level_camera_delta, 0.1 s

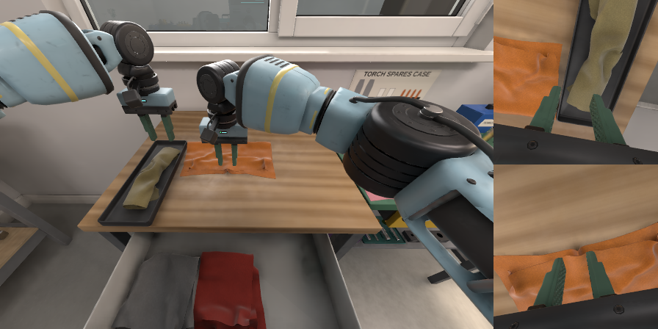R -54 313 365, -1 100 0, -100 -1 2, 28. L -234 255 402, -1 100 0, -100 -1 2, 39. Base. Head 0 42. Camera 1145, 0 67 74, 100 0 0

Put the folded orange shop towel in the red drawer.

R499514501500499500503 L500500500
